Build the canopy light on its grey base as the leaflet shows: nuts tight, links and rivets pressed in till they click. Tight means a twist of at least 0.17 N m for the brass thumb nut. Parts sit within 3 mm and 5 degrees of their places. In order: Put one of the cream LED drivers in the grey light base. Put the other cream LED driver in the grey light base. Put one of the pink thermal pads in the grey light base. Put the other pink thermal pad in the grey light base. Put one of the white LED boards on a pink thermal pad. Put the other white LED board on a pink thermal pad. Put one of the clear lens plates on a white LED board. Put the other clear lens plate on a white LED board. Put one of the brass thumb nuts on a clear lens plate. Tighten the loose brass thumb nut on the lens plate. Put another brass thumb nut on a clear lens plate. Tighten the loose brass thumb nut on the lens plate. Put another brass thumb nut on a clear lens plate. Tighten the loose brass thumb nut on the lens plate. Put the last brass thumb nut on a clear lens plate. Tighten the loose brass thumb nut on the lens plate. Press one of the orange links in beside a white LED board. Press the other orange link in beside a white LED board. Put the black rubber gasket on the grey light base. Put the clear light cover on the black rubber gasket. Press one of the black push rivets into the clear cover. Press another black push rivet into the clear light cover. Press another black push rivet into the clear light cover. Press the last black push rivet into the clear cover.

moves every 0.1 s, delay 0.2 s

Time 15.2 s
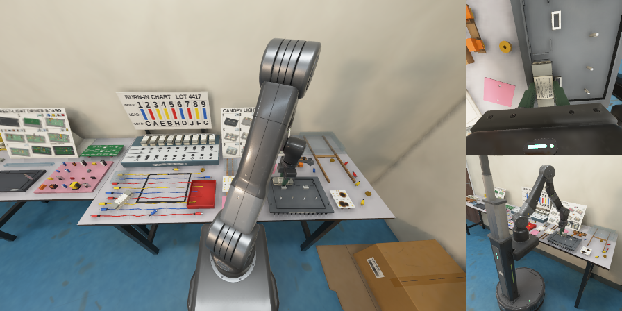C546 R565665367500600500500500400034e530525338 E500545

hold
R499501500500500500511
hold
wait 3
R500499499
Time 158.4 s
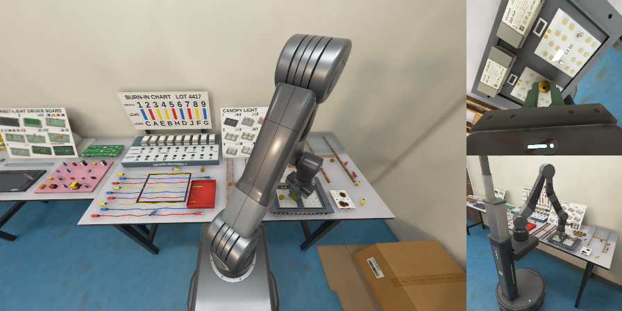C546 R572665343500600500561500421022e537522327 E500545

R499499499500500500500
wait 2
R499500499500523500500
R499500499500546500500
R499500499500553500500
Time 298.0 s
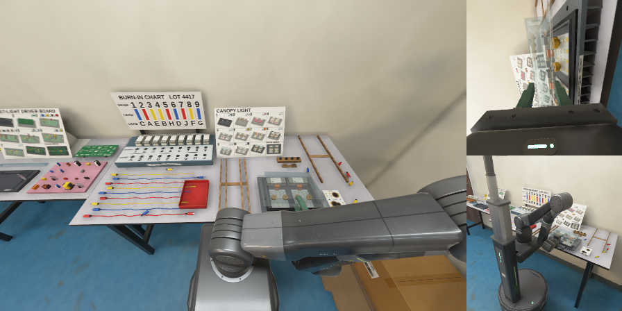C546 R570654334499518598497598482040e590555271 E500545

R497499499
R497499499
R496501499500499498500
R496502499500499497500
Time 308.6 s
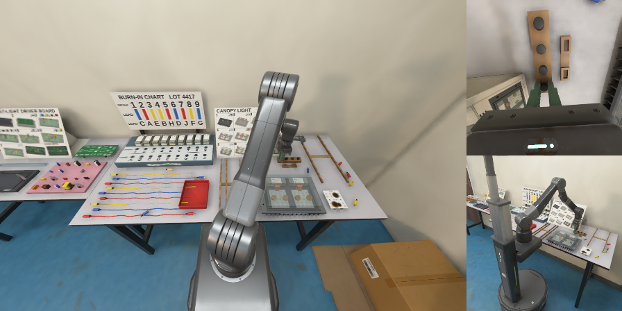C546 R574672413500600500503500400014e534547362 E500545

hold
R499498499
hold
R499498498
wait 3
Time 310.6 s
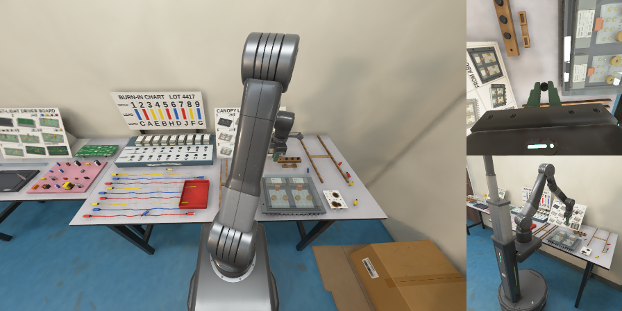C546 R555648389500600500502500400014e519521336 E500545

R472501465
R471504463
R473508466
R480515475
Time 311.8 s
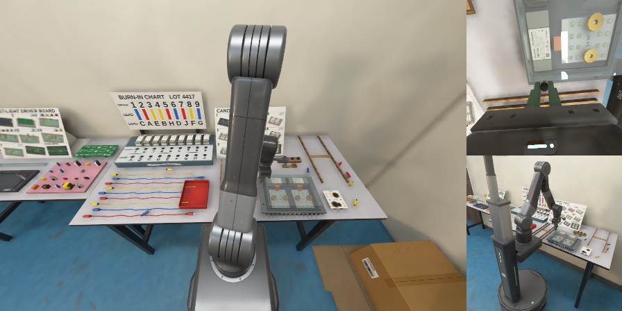C546 R537661366500600500500500400014e513519334 E500545

R500502500
R500505500
R500507499
R500506499500501500500
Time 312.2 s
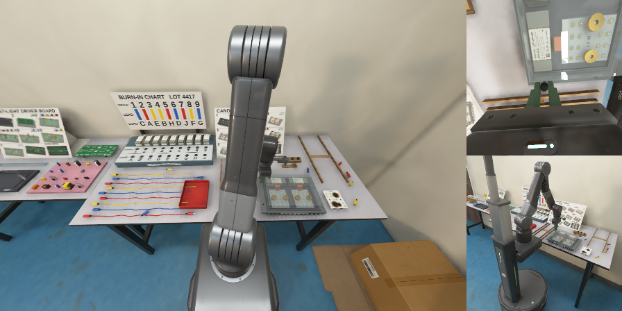C546 R537662366500600500500500400014e513520335 E500545

R500503499
R500501500
hold
hold
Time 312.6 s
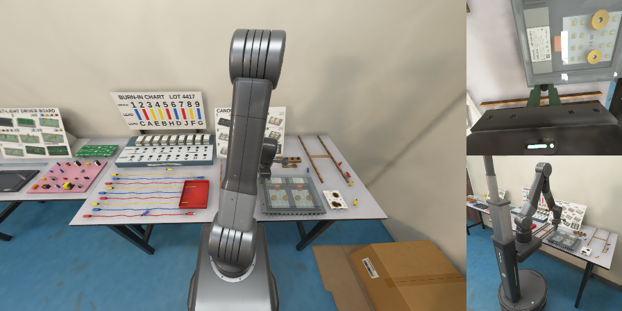C546 R537664366500600500500500400014e514521337 E500545

hold
hold
R500500499
R501500499
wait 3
R500504499
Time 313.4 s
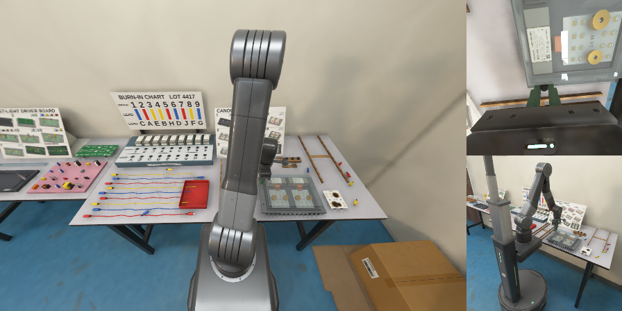C546 R537665366500600500500500400014e514521337 E500545

R500507499
R500509499
R500509499
R501507499
hold
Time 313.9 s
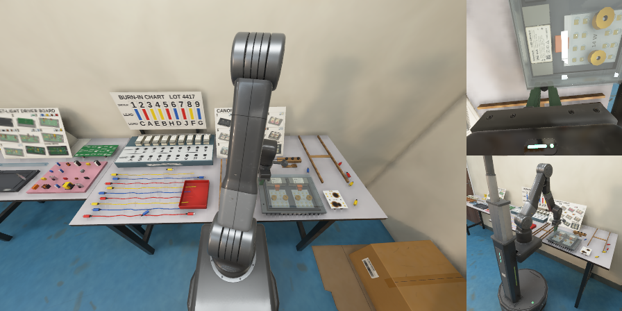C546 R537667367500600500500500400014e514523340 E500545

hold
R501503499
R501499499
R501498499
hold
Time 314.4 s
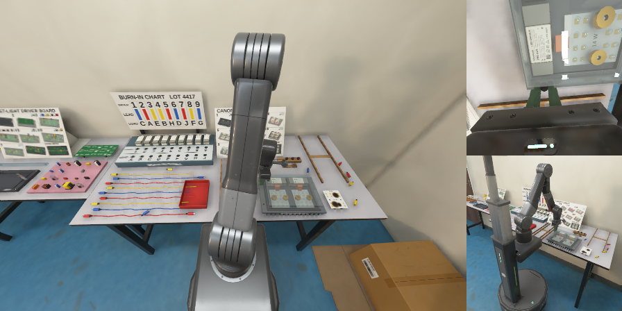C546 R537667366500600500500500400014e514523339 E500545

hold
R501499499
R501500499500500500514
hold
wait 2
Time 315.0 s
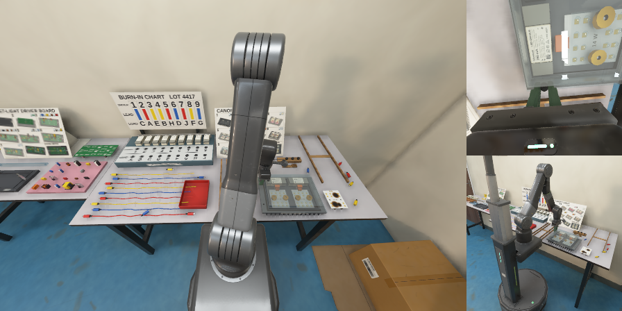C546 R537667366500600500500500400016e514523339 E500545

hold
hold
R500489499
R501476500
R506465505
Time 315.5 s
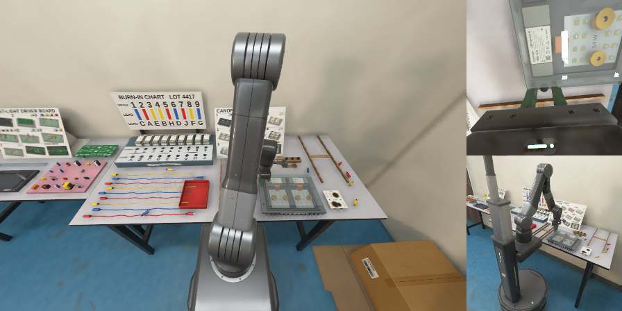C546 R537666366500600500500500400028e514521337 E500545

R513462513
R526474526500499500500
R537489537
R540497538500499500500
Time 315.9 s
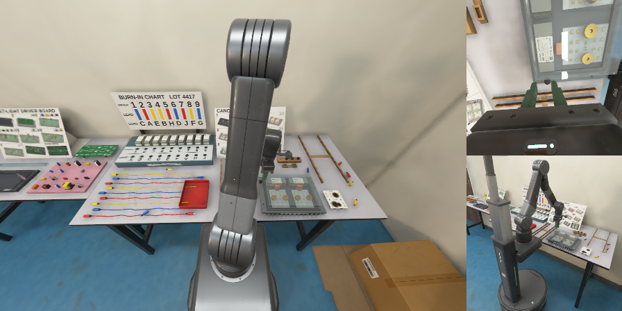C546 R542651371500600500500500400028e514517329 E500545

R535499533
R524499523
R515500515
R514500514
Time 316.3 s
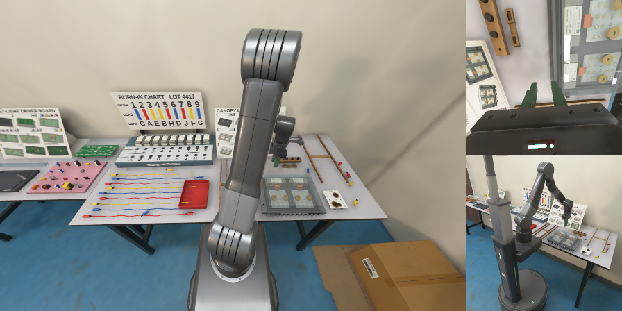C546 R558650386499600500501500400028e522523337 E500545

R518500518500499499500
R528502526
R535505533
R536511535501499500500
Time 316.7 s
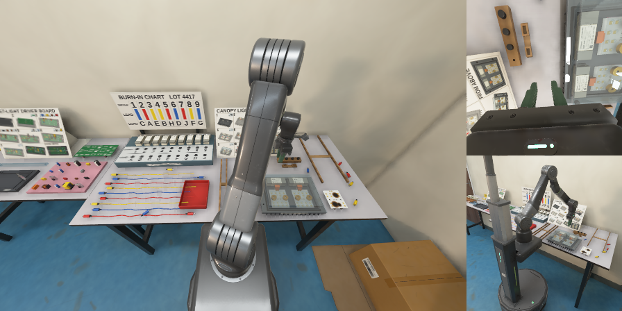C546 R566650395500600500502500400028e527528344 E500545

R532516531
R521519520
R510519509
R503511503
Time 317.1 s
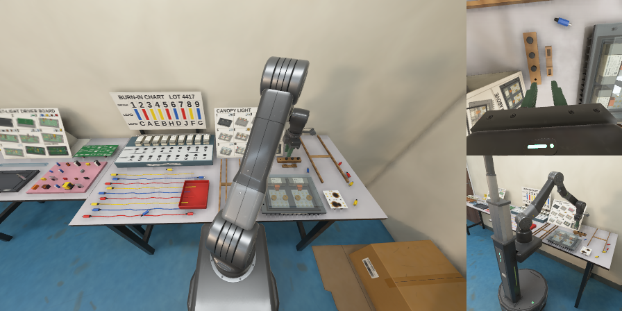C546 R581656409500600500503500400028e536540354 E500545

R500503500
hold
hold
hold
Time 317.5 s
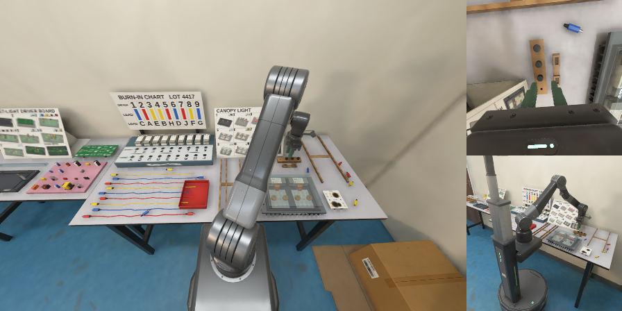C546 R583661410500600500503500400028e537542356 E500545

hold
hold
R498498500
hold
R499499499
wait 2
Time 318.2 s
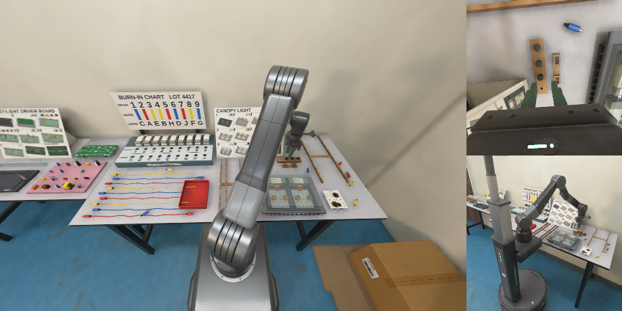C546 R583661410500600500503500400028e537542356 E500545

R499507502
R500514505
R501518505
R501519504
R500516502
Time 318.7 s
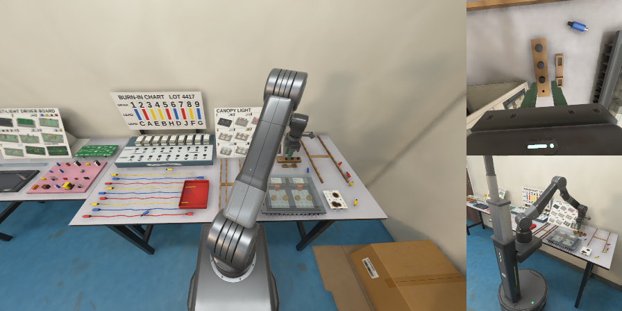C546 R583667412500600500503500400028e538546359 E500545

R499512500
R499506499
hold
hold
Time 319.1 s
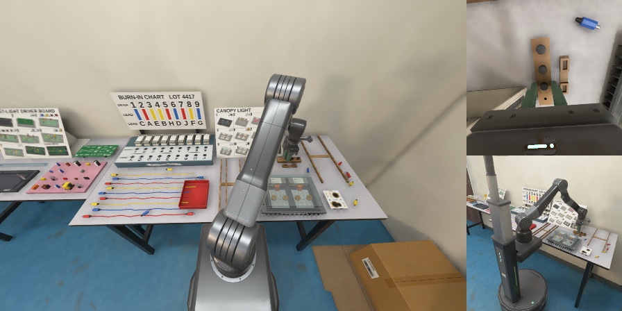C546 R583672413500600500503500400028e539549361 E500545

R499499499500500500479
hold
hold
hold
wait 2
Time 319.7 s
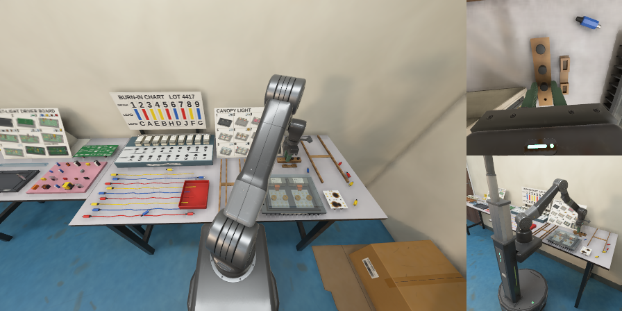C546 R583672413500600500503500400015e539549362 E500545

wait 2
R499488499
R498475498
R495462492
R491454485
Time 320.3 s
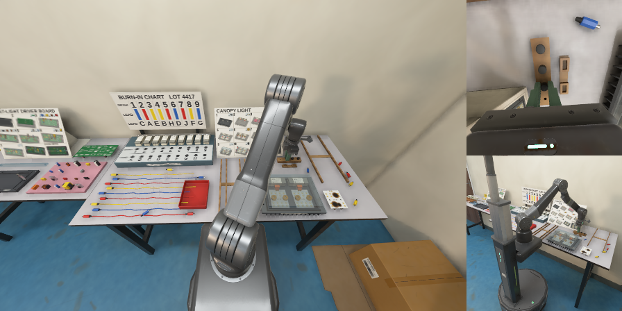C546 R583669413500600500503500400014e538546359 E500545

R483457472
R476467461
R472478454499501500500
R470487451
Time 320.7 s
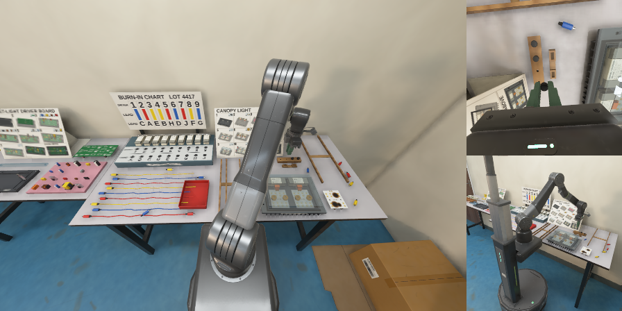C546 R578651404500600501503501400014e531531346 E500545

R469494449
R468498449
R468500449500501500500
R469500449
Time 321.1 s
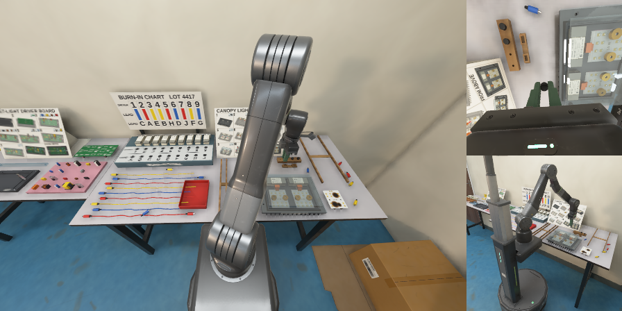C546 R563646380500600500502500400014e522519331 E500545

R470500449
R471500451
R472502454
R474504457500501501500
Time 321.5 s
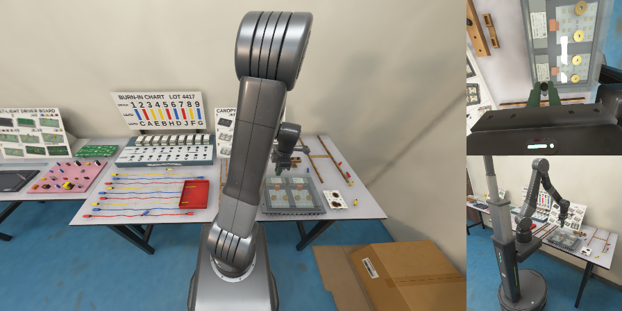C546 R550646357501600501501501400014e514512316 E500545

R476508461
R479512466
R485519476499500500500
R492525487
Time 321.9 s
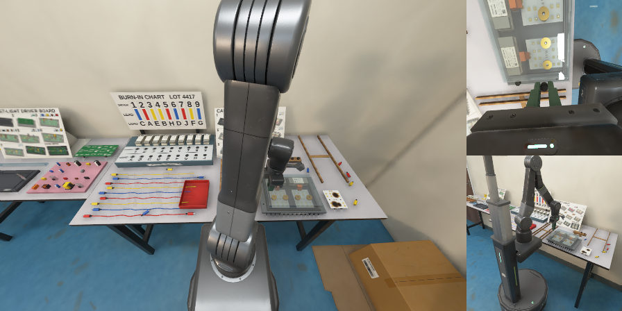C546 R539650340500600501500501400014e510510307 E500545

R497526495
R499522498
R500512499
hold
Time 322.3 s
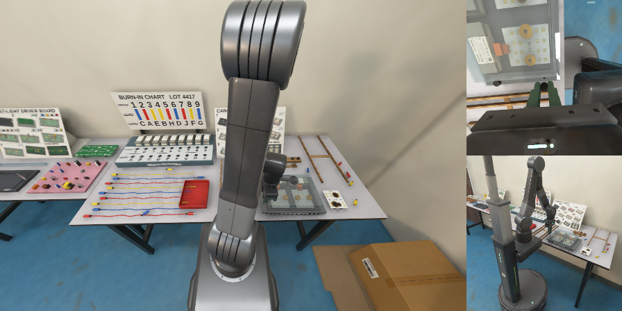C546 R537660336500600500500500400014e514514320 E500545

hold
hold
hold
hold
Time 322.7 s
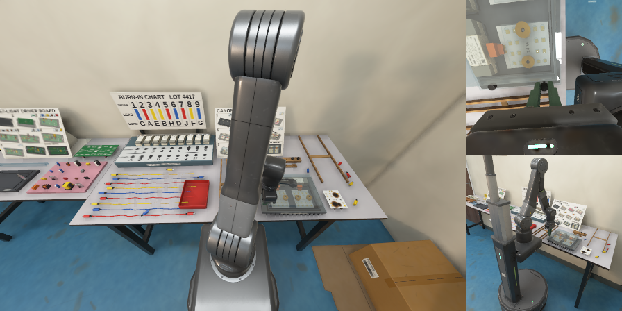C546 R537661336500600500500500400014e514514322 E500545

R500500500
R500501501
hold
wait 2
R500502499
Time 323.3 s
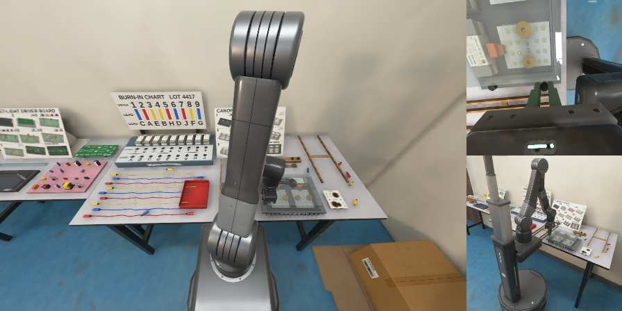C546 R537662337500600500500500400014e515514322 E500545

R499505499
R499507500
R500506500
R500504500
hold
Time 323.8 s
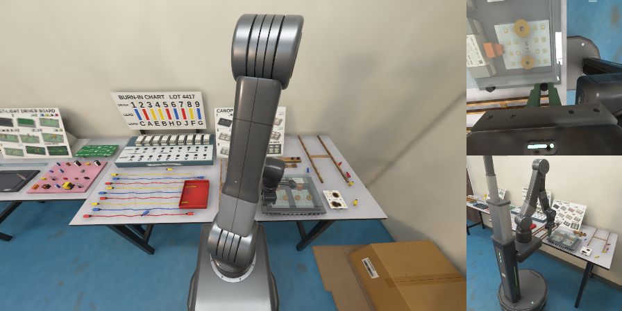C546 R537664336500600500500500400014e516516326 E500545

hold
hold
R500503499
R500507499
R500509500500501500500
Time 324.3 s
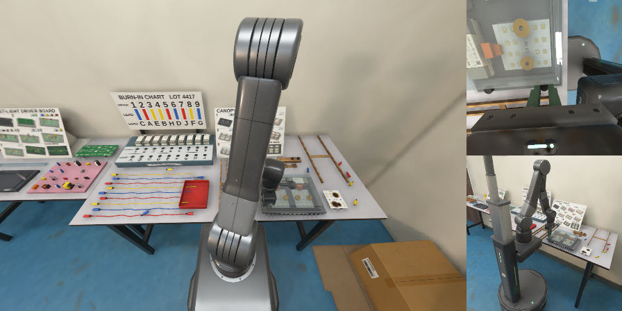C546 R537665337500600500500500400014e517517328 E500545

R500508500
R500508500
hold
hold
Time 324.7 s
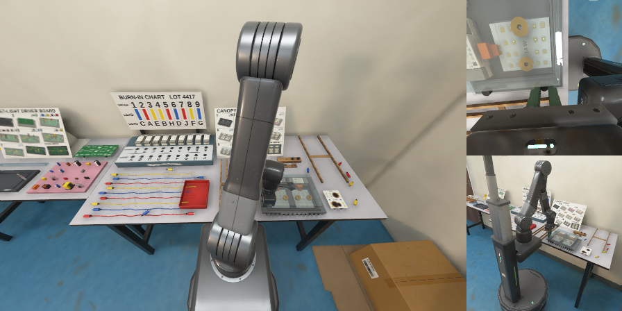C546 R537667337500600500499500400014e518518330 E500545

R500503500
R500499499
R500498499
hold
hold
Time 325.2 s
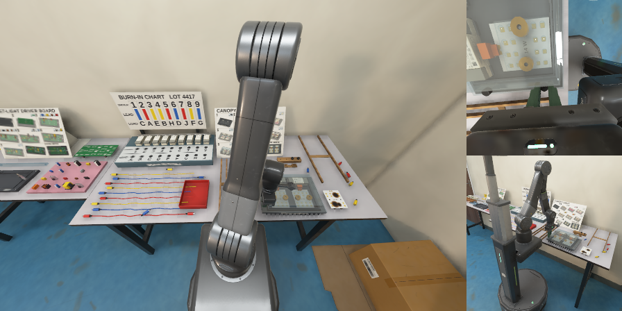C546 R537666336500600500499500400014e517518329 E500545

R500499500
R500499500500500500514
R500500500
hold
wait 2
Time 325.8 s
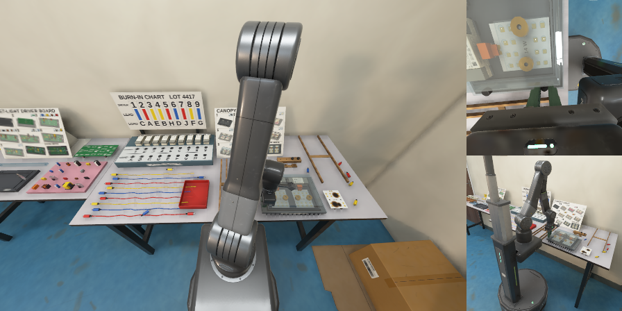C546 R537667337500600500499500400024e517518330 E500545

hold
R500489499
R500477500
R503466504
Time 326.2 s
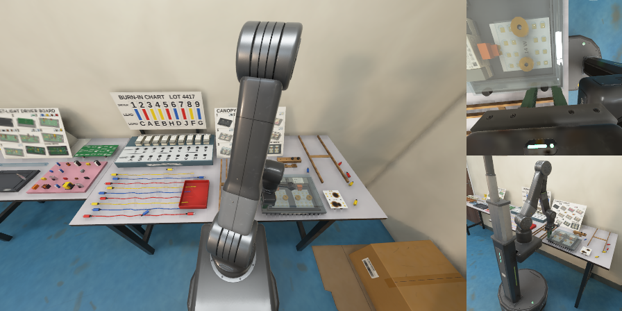C546 R537665336500600500499500400028e516516326 E500545

R509462513
R520473527500499500500
R530489541
R534498548
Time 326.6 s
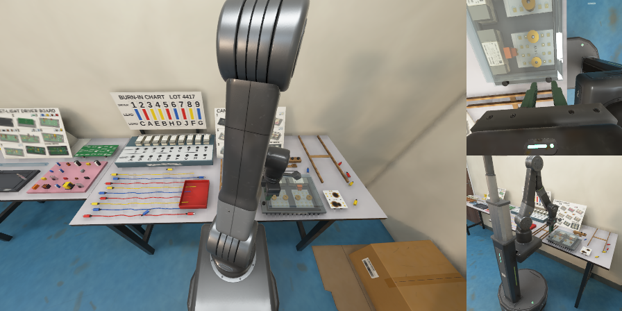C546 R542651343500600501500501400028e512511312 E500545

R534499548
R534499546500499499500
R534500546
R534500547
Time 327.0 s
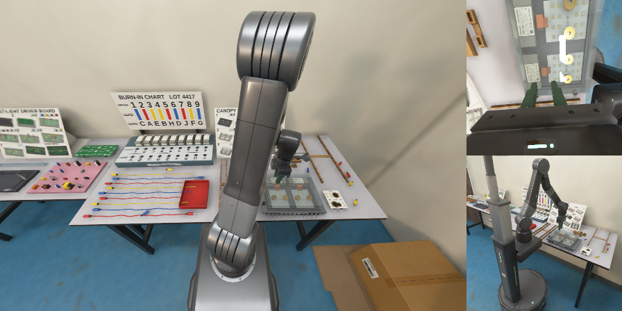C546 R557650364500600500501500400028e520516324 E500545

R534500547
R533500546500499500500
R533500545
R532502544
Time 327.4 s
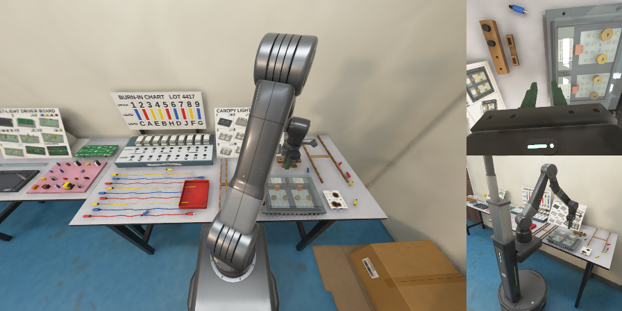C546 R574650388500600499502499400028e529525338 E500545

R531506542
R528511539501499499500
R524516534
R515519522
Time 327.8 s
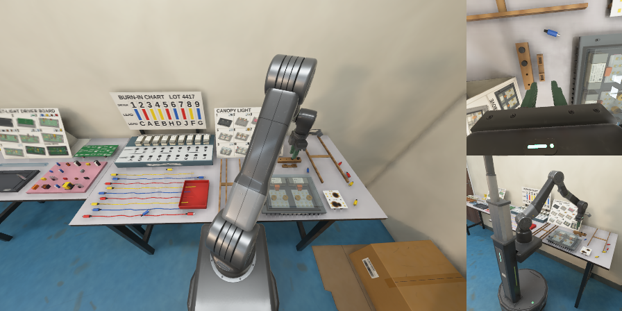C546 R587653404500600499503499400028e538537350 E500545

R507518510
R502510502
hold
R499499499
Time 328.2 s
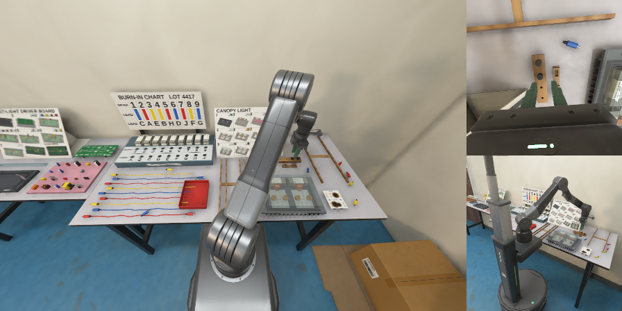C546 R591661411500600500503500400028e542545356 E500545

hold
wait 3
R498498498
hold
R499499499
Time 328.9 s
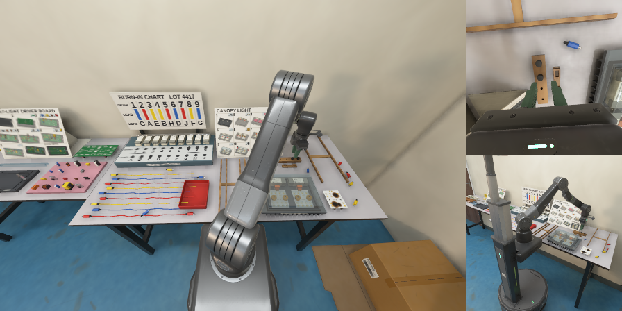C546 R591660411500600500503500400028e541545356 E500545

hold
hold
R500506502
R501514504
R501519505
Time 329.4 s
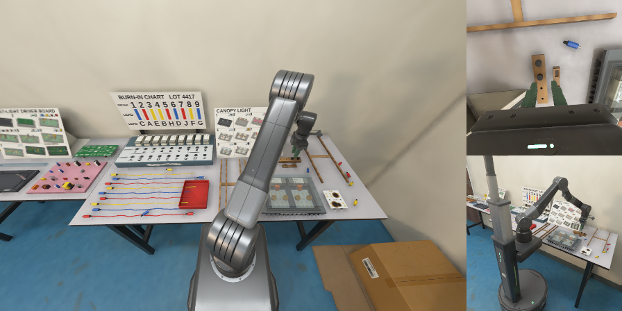C546 R591663411500600500503500400028e542546357 E500545

R501519505
R500516502
R499512500
R499506499
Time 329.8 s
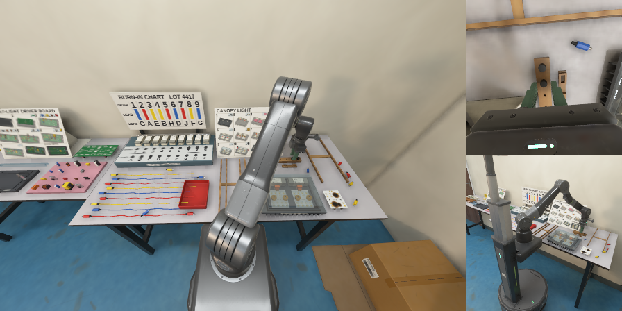C546 R592670413500600500503500400028e544551361 E500545

hold
hold
R499499499500500500479
hold
hold
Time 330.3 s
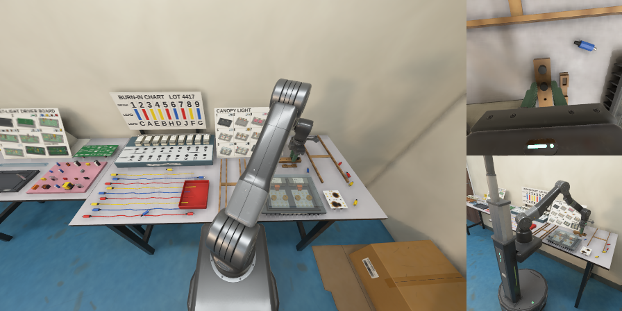C546 R592672413500600500503500400028e544552362 E500545

hold
hold
hold
hold
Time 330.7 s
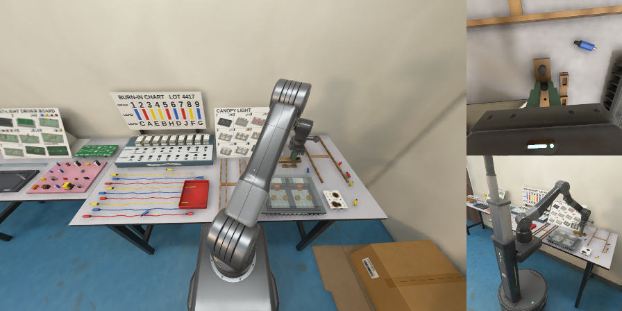C546 R592672413500600500503500400014e544552362 E500545

hold
R500487499
R500474498500502500500
R500466494500509500500
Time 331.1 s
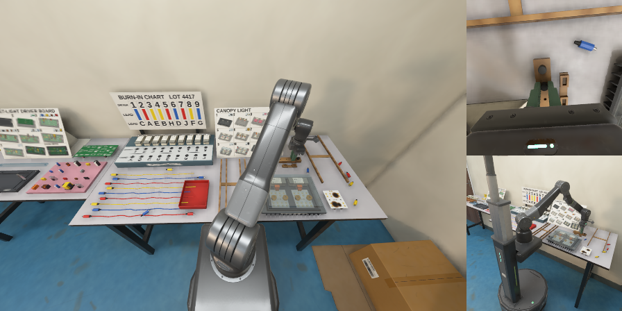C546 R592670413500600500503500400014e544551361 E500545

R501465491500517500500
R502470487500523500500
R503478484500528500500
R503484483500531500500
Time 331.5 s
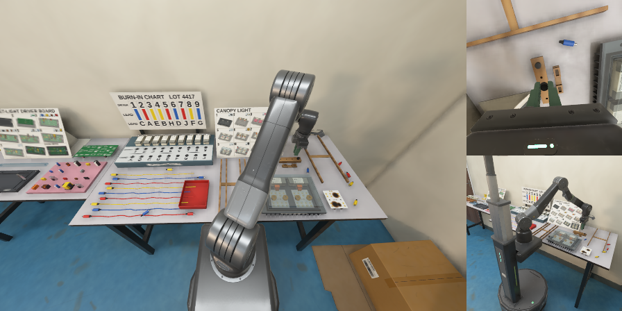C546 R593655409500600500474500403014e541543354 E500545

R503488482500533500500
R504491481500535500500
R504492480500537500500
R504494479500539500500
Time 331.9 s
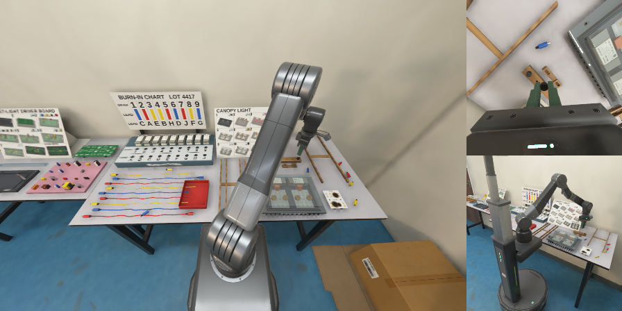C546 R595650402500600500434500425014e541537348 E500545

R504495479500539500500
R504497480500537500500
R504498482500534500500
R503498485499527500500
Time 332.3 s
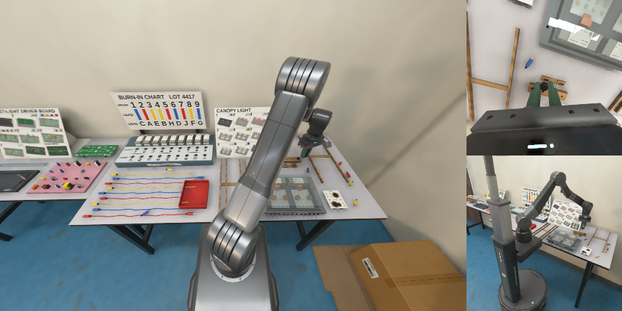C546 R597649393500600500403500475014e542534343 E500545

R502499488500521500500
R502499487500525500500
R503499482500532500500
R504499478500538500500
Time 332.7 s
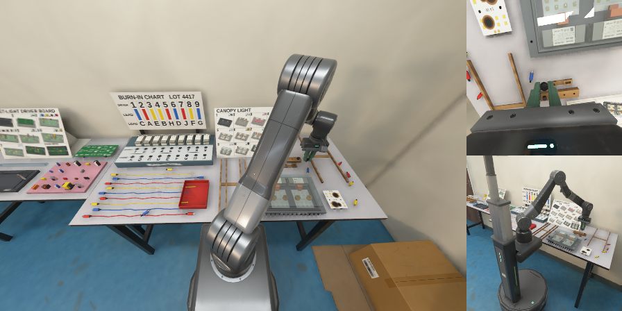C546 R598648387500600500401500515014e543532340 E500545

R505500477500543500500
R505501476500545500500
R505502475500545500500
R505503476500545500500
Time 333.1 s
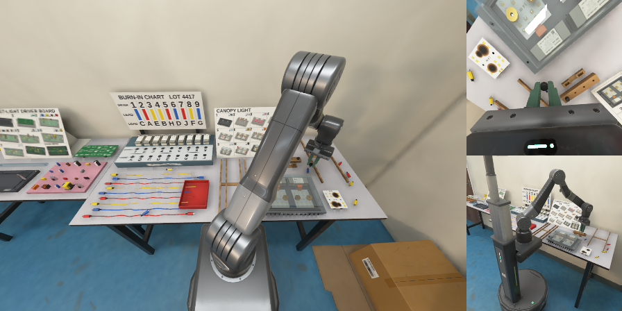C546 R601649376500600500437500577014e544530336 E500545

R504506477500544500500
R503513481500537500500
R503520485500527500500
R501523492500514500500
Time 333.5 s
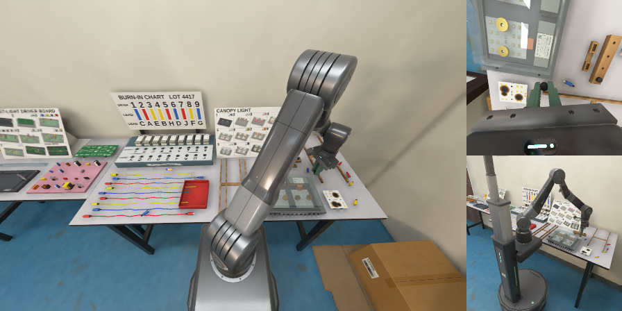C546 R603654367499600500492500600014e547529333 E500545

R500521497500504499500
R499512499500501499500
R499503500
hold
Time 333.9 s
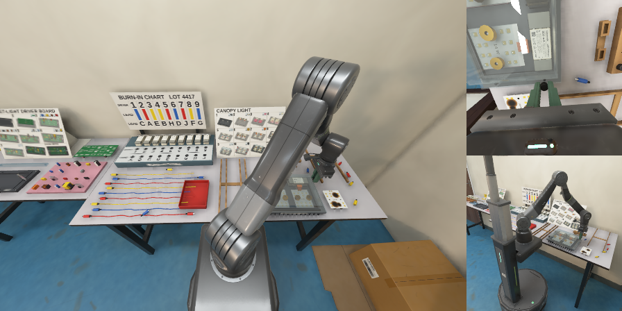C546 R604661366500600500501500600014e550533335 E500545

R499499499
R499500499
R499502499
R499505500
R499507500
